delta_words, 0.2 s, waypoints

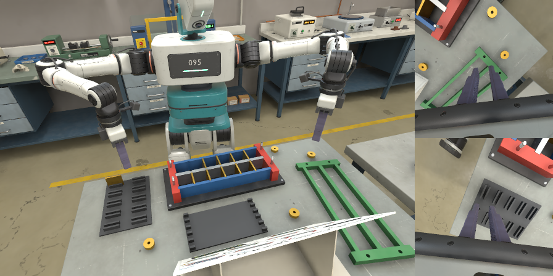R -311 531 601, 0 100 0, 50 0 -86, 23. L 367 481 658, 0 100 0, 49 0 87, 23. Base. Camera 1464, -3 59 81, 100 4 0

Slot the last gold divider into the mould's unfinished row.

R left 41 down 21 near 6 cw 11 L right 0 tipaway 0 B500500500
